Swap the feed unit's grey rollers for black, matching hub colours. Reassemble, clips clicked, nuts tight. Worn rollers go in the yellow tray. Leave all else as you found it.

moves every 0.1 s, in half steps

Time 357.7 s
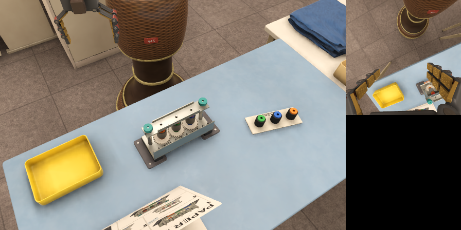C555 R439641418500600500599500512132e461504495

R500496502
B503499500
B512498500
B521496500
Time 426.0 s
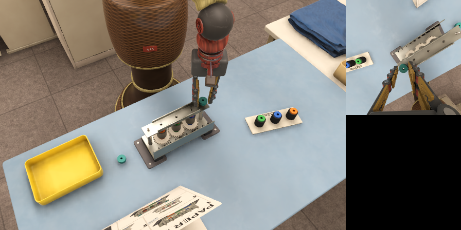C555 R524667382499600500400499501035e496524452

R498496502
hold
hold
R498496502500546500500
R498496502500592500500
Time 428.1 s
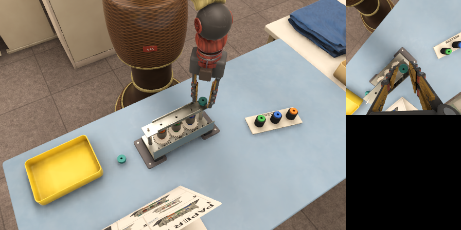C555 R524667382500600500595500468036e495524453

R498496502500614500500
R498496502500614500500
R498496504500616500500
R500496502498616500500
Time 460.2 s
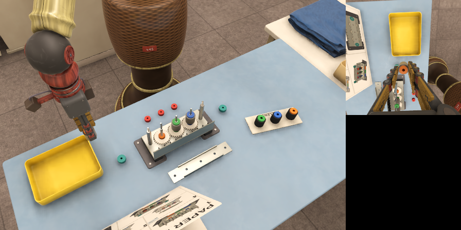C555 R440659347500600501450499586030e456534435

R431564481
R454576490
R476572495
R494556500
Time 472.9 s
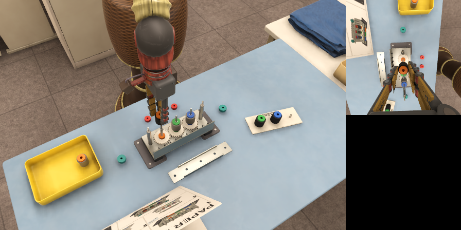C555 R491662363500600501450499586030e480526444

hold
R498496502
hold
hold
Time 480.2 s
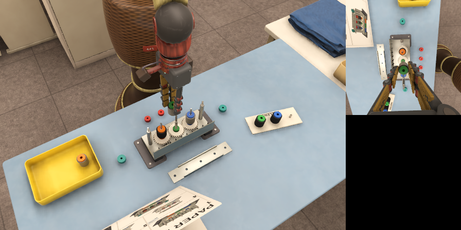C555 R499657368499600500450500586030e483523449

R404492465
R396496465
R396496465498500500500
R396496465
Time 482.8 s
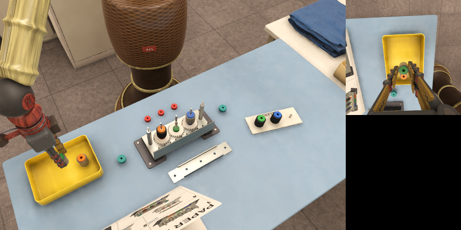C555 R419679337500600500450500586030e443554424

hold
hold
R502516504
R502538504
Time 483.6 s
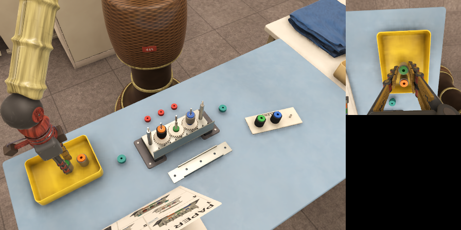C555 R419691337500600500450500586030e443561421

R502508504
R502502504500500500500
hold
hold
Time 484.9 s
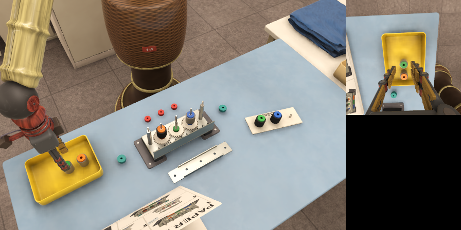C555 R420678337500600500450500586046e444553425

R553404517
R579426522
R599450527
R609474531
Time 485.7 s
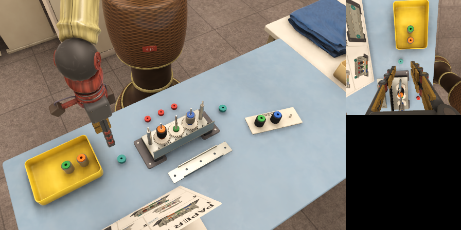C555 R457662348499600500450500586046e464534436

R611496532
R611496532
R611496532
R611498532
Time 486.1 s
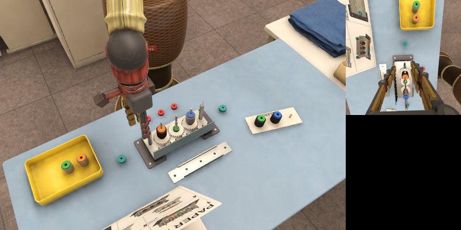C555 R480662354499600500450500586046e475530439

R609498531
R609498531
R609496531
R607496529
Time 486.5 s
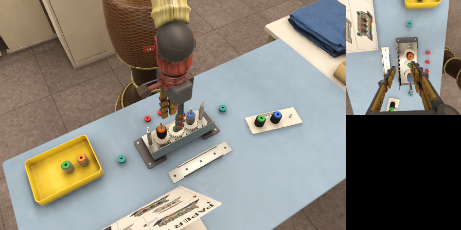C555 R504662360499600500450499586046e486529443

R607496529
R607496531
R609496531
R607496531
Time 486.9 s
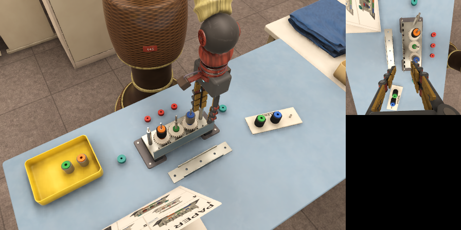C555 R527662366499600500450499586046e497529445

R607496529
R607496529
R607498531
R607500531
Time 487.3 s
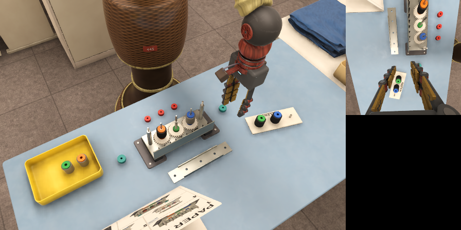C555 R549662372499600500450499586046e508531448

R607504531
R599526529
R585548524
R557570517
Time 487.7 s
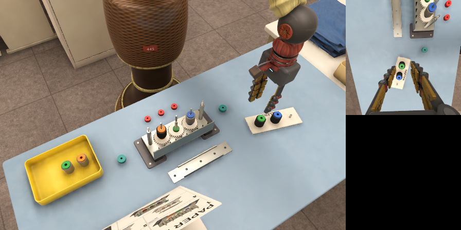C555 R571668378499600500450499586046e520538448

R533574512
R512560507
R502536504
R496516502
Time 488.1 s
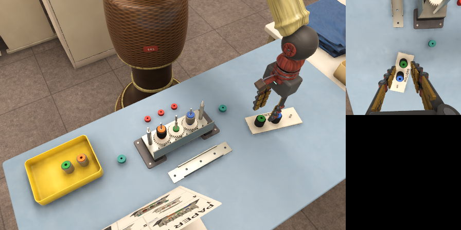C555 R576681379499600501450499586046e525546445

R496506502
hold
hold
hold
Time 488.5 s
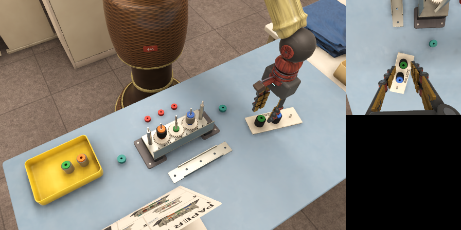C555 R575682379500600500450499586046e525546445

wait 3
R496496502
R494496502
hold
hold
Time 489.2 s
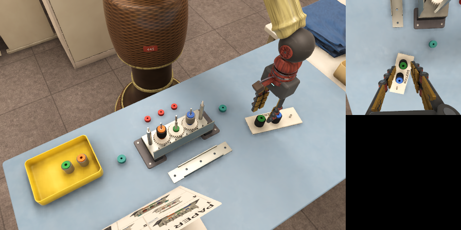C555 R575682379500600500450500586046e525546445

hold
R496516502
R496534502
R496542502
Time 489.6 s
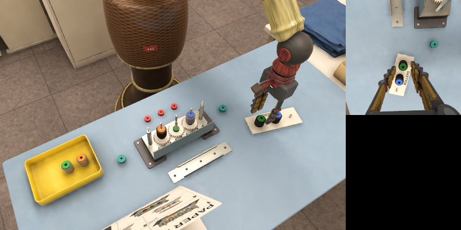C555 R575686379500600500450499586046e525548444

R498534500500500498478
R498520502
R496506504498500500500
hold
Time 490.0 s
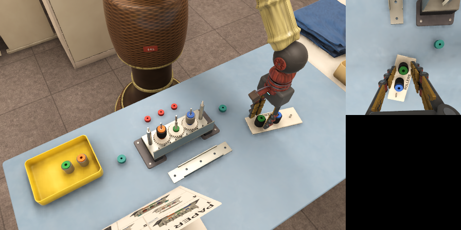C555 R574691379500600500450500586046e526551442

hold
hold
hold
hold
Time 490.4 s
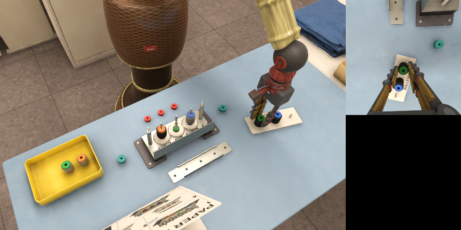C555 R574691379500600500450500586030e526551442

R498496502
hold
R498496502500500500492
hold
R498494502
R498478502
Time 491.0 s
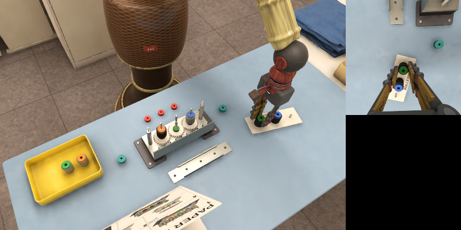C555 R574691379500600500450500586030e526551442

R498456502
R498428502
R496408502
R486396499
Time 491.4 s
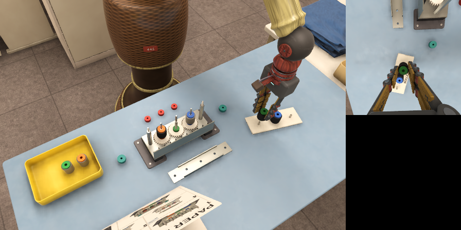C555 R574679379500600500450500586030e523544446

R472398499
R450410496
R428424492
R410448490
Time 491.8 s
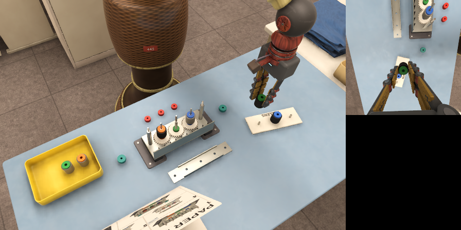C555 R565660378500600500450500586030e515532451

R400468489
R396486489
R395494487
R395496487
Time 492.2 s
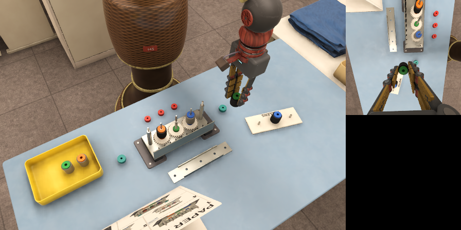C555 R544657375500600500450500586030e504526452

R394498489
R394496489
R394496489
R396494489
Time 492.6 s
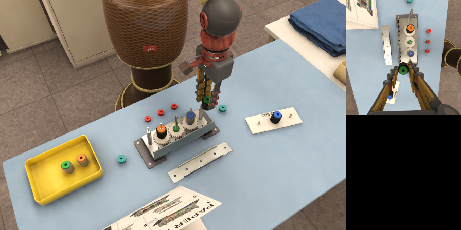C555 R523657372500600500450500586030e493523451

R400498491
R414504490
R432512493
R460520498
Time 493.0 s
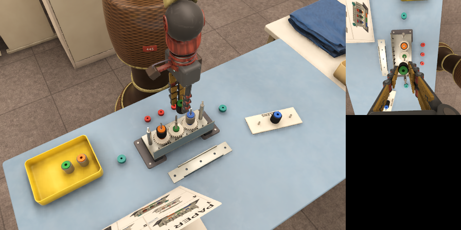C555 R505658370500600500450500586030e486523450

R482522499
R494514502
R498502502
hold
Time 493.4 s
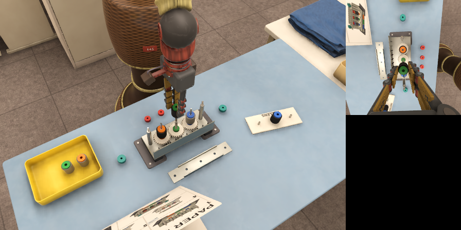C555 R503662369500600500450500586030e485524449

hold
R496502502
R496508502
R496516502
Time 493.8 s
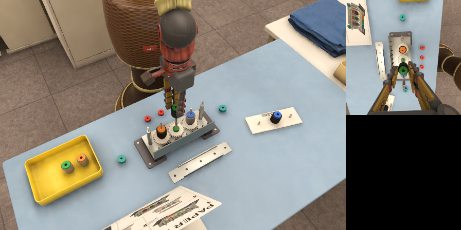C555 R503663369500600500450500586030e485525448

R498522502
R498528502
R498530502
R498522502
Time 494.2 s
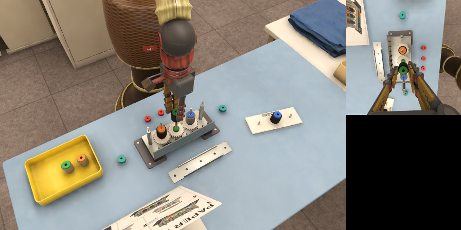C555 R503669369500600500450499586030e486528445

R498512502
R498508502
R498508502
R498504502
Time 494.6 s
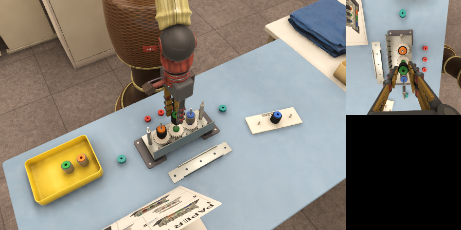C555 R503672369500600500450500586030e486529444

hold
hold
R498510502
R498524502
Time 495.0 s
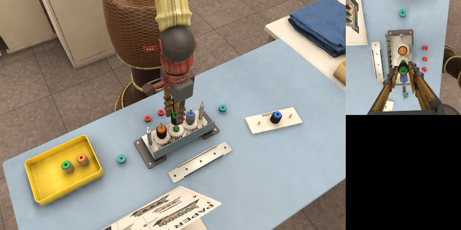C555 R503673369500600500450500586030e486530444

R498534502
R498532502
R498526502
R498516502500500500516
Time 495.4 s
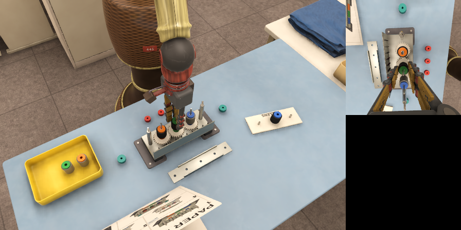C555 R503680369500600500450500586030e487534440

R498506502
hold
R498500504
hold
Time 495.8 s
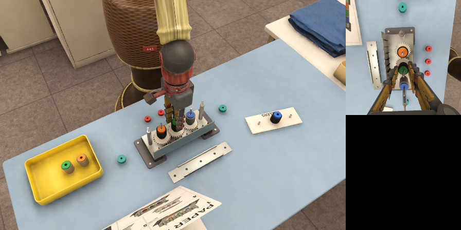C555 R503681369500600500450499586031e487535440

hold
hold
hold
hold
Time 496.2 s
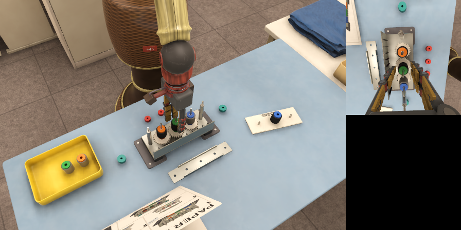C555 R503682369500600500450499586046e487535440

R510492508
R523490515
R541490526
R553492531
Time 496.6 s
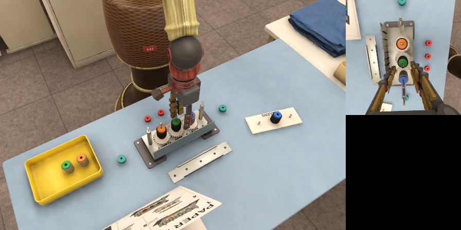C555 R509680373499600500450499586046e489534442

R545496526
R529500519500500498478
R509502510500500498500
R502500504
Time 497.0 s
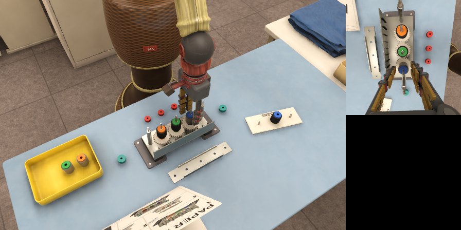C555 R515681376500600500450500586046e493533444

hold
R498498502
hold
hold
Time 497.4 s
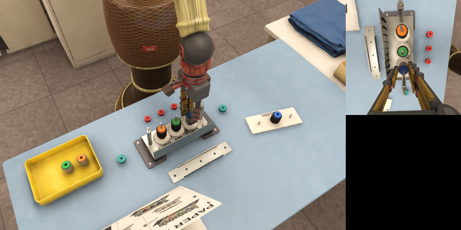C555 R515681376500600500450500586030e493533443

hold
R498498502500500500491
hold
hold
R498476502
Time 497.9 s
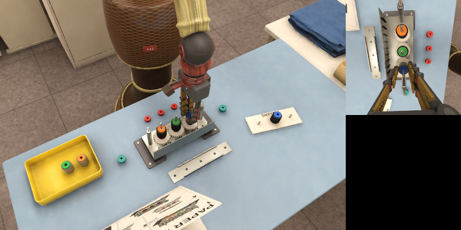C555 R515681376500600500450500586030e493533443

R498452502
R498420502
R496402502
R490404499
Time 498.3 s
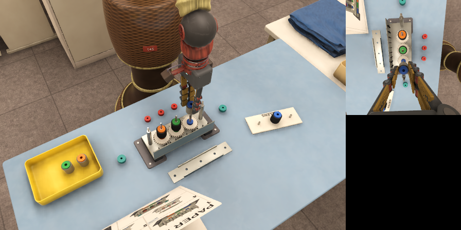C555 R514665376500600500450500586030e491525450

R478422495
R451452480
R423478468
R404494461
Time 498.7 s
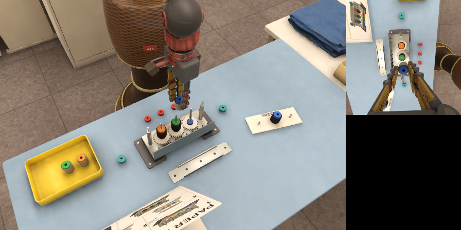C555 R503657371500600501450499586030e486521452

R396496459
R394494459
R394496461
R396496461
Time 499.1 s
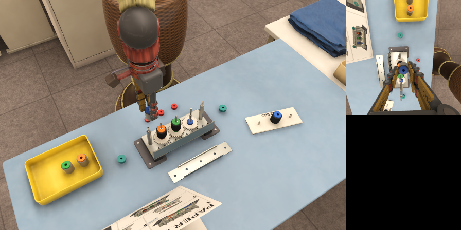C555 R481656362501600501450500586030e476524447

R396498459
R394498459
R394496459
R396496459
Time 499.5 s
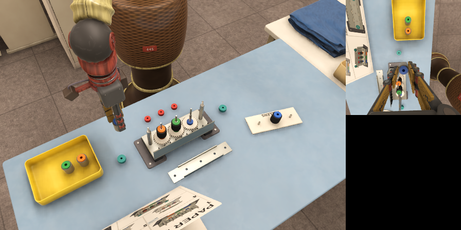C555 R460657353501600501450500586030e466528442

R396496459
R396498459
R398498461
R398496461
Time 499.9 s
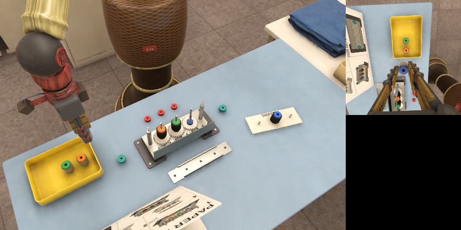C555 R438657344501600501450500586030e456535435

R398496459
R398504459
R402516461
R414540466
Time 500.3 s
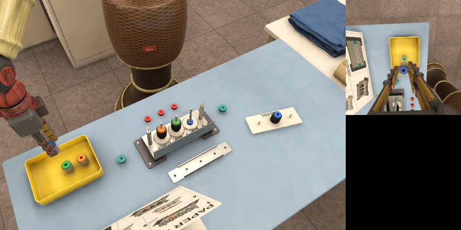C555 R417659335501600501449500586030e445545428

R427560470
R453576482
R474576491
R494560500
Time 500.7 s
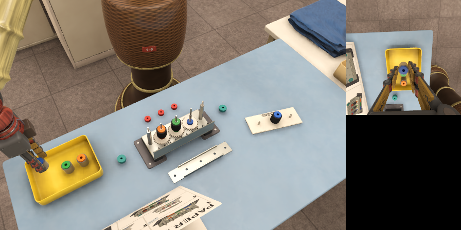C555 R407675331501600501450499586030e438559422

R502538502
R504514502
R504504502
hold
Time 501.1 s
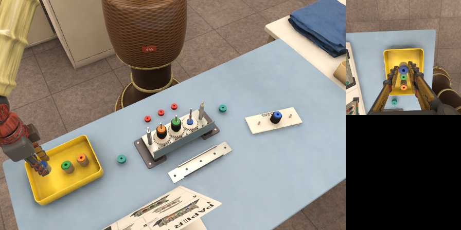C555 R407679331500600500450500586030e438562421

hold
hold
hold
R506496504
R508496504
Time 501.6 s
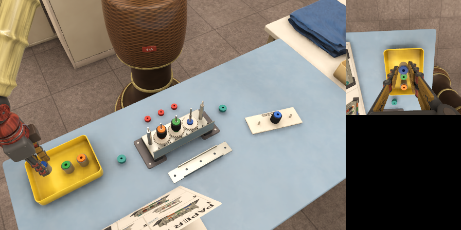C555 R408679331500600500450500586030e438562421

hold
hold
hold
R502516502
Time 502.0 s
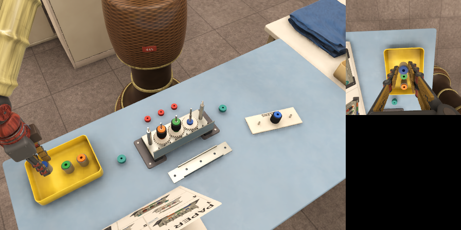C555 R408679331500600500450500586030e438562421

R502538502
R502554504
R502550502
R502534502
